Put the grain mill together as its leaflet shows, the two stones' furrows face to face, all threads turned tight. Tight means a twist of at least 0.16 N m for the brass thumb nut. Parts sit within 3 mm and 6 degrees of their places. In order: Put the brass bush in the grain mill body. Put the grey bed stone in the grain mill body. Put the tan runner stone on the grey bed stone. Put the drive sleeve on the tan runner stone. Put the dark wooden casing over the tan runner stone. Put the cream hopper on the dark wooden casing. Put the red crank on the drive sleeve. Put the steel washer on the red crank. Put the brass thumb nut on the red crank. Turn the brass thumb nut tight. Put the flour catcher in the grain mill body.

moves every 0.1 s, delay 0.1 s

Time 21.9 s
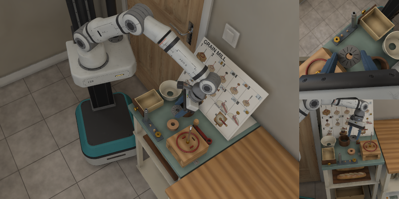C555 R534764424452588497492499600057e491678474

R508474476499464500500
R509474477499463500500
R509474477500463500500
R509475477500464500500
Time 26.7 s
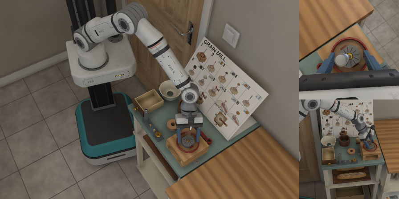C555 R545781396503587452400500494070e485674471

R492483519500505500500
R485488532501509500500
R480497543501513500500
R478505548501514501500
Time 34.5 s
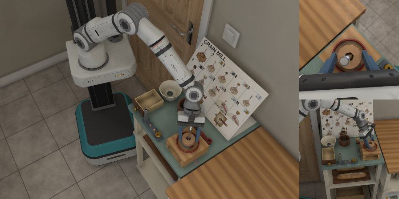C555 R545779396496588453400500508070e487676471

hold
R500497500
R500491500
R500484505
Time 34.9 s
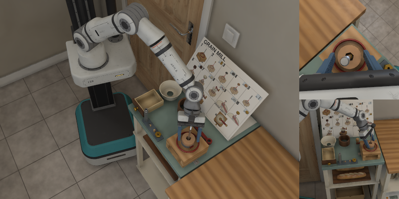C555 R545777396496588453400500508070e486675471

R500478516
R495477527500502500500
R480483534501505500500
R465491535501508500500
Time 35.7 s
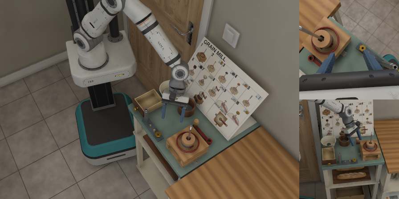C555 R522769419489589457404501526070e471657486

R452501530502511500500
R454503529502510500500
R459506525502509500500
R468509519501508500500
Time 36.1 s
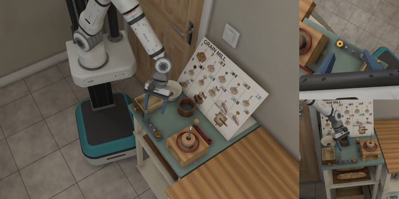C555 R503770431484590461408501540070e461650492

R482511511
R493510505
R498506502501501501500
hold
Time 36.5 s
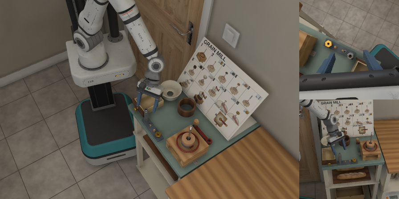C555 R498774434482591462410500544070e461650492

R500500500500500500500
hold
hold
R500504500500500500466
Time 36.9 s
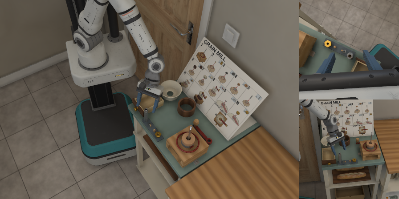C555 R498774434482591462410500544070e461650492

R500508500
R500513500
R500516500
R499517501
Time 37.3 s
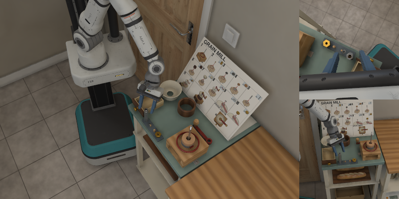C555 R498779434482591462410500544042e464652490

R499516501
R500513500
R500510500
R500505500
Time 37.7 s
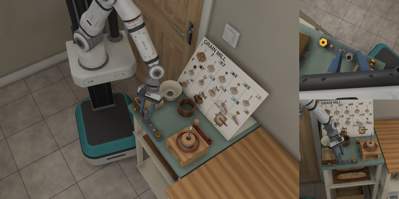C555 R498785434481591462410500544036e468655487

hold
hold
R500500500500500500464
hold
hold
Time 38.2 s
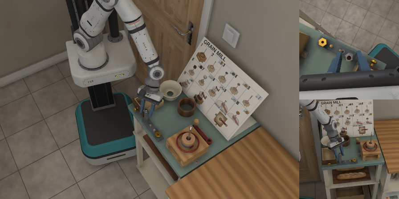C555 R498786434481591462410500544034e468655487

hold
hold
hold
hold
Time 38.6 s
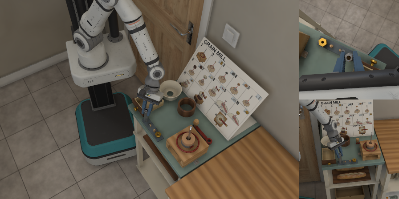C555 R498786434481591462410500544018e468655487

hold
R500496500
R500490500
R500479500
R501466500
R508459494
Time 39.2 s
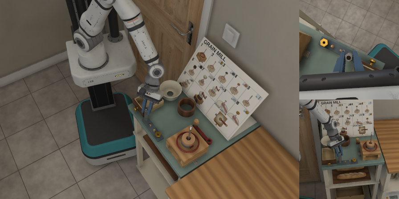C555 R498779434481591462410500544018e463651491

R521460485
R532464477
R537467474
R538468474500499500500
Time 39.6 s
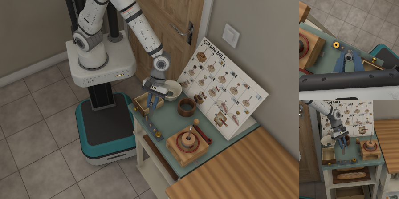C555 R508763427481591462410500544018e462651492

R538468474
R538468473
R537468473
R537468474
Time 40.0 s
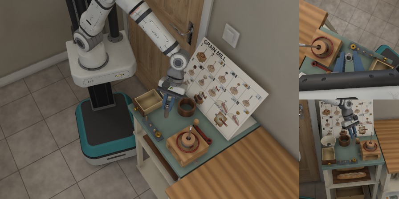C555 R524749416481591463410499543018e469656487

R537468474
R535470475499499500500
R532472477
R526477482
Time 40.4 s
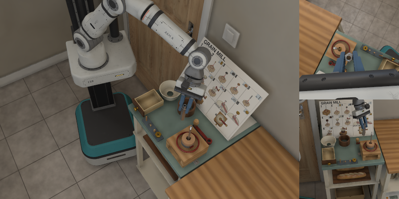C555 R540736405481591462410499543018e479664480

R518485488
R509492493
R503496498
R500498500
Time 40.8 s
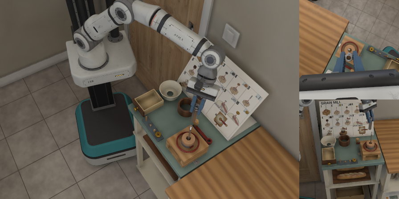C555 R547730401482591462409500542018e483668477

hold
hold
R498502496500499500500
R496503492
R494504489500498500500
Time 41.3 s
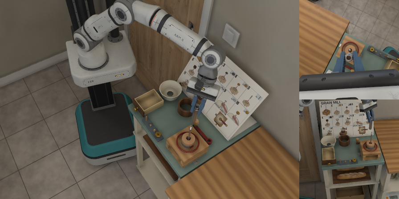C555 R546730400482591462409500542018e482669477

R495505490
R497506495
R499507499
R500507500
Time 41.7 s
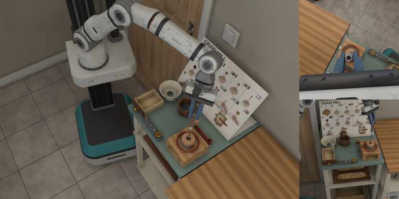C555 R544733396483591461408500540018e482669475

R500507500
hold
R500501500
hold
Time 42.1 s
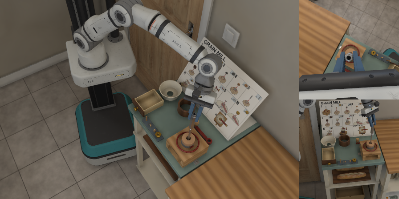C555 R544736396483591461408500540018e482670475

hold
R500505501
R500512501
R500523500
R500531500
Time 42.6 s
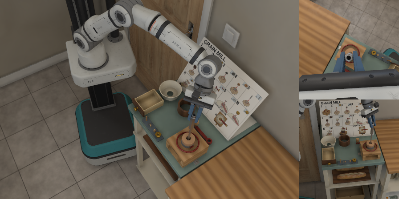C555 R545740396483591461408500540018e483670474

R499537500
R499537500
R500530500
R500521500
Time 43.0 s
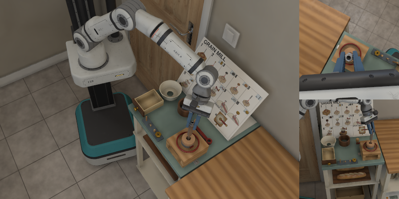C555 R544755396483591461409500540018e485674473

R500514500
R500511500
R500510500
R500510500
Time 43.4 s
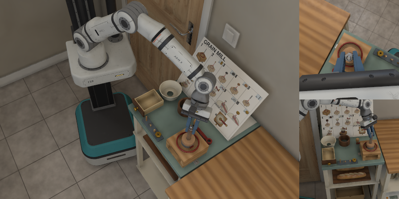C555 R544761396483591461409500540018e487675472

R500509500
R500508500
R500505500
hold
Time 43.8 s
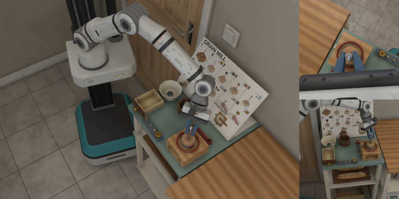C555 R544765396483591461409500540018e487676471

hold
R500501500500500500540
R500501500500500500540
R500501500500500500540
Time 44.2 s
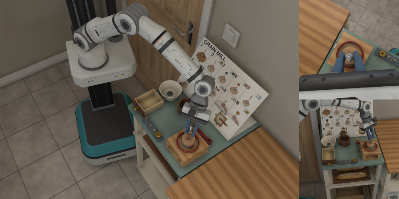C555 R545765396483591461408500540030e487676471

R500499500500500500540
R500499501500500500540
R500500500500500500540
R500500500500500500540
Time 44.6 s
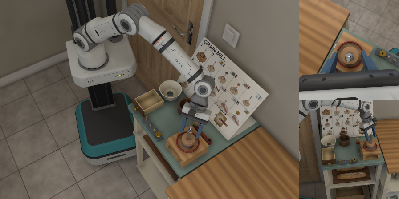C555 R545765396483591461408500540066e487676471

R500499500500500500537
hold
hold
hold
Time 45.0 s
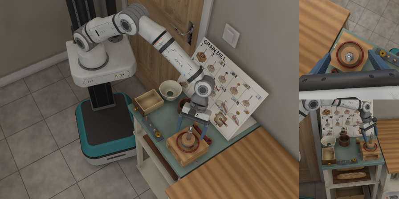C555 R545765396483591461408500540102e487676471

hold
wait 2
R499497500
R499490500
R500479502
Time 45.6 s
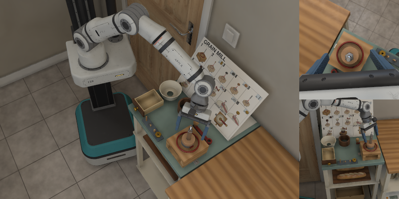C555 R544763396483591461408500540103e487676472

R500467504
R501475516500499500500
R503500533499497500500
R504521546498496501500
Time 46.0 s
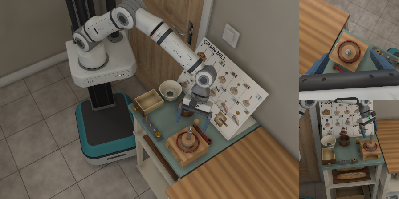C555 R545756403484590460408500538103e484670477

R504528550498497501500
R503528549499497501500
R503528549499497501500
R504528549499497500500
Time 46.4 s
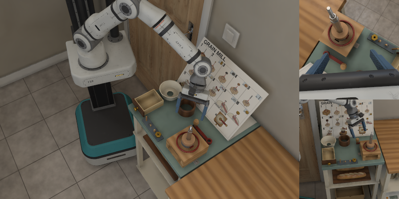C555 R546768424484589457406500534103e486667487

R504528549499497500500
R503526547499497501500
R503524543499497501500
R502520535499498500500
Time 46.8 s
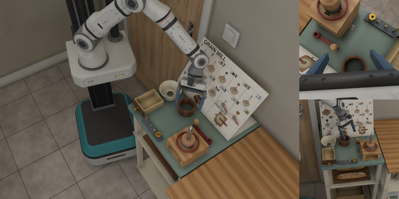C555 R548780445486588454404500530103e491667495

R501513523499498500500
R501507512
hold
R500500501
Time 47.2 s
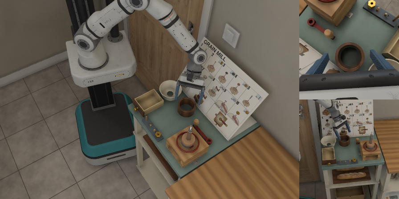C555 R548784451487587453404500528103e493668498

hold
hold
R500504500
R500508500
